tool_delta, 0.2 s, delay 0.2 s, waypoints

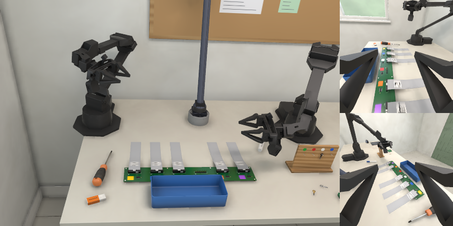R -146 485 1039, 89 19 -41, -41 -6 -91, 66. L 297 602 925, -99 10 6, 6 2 100, 66. Camera 795, 3 51 86, 100 -6 0

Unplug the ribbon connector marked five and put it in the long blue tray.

R503509534506477459500
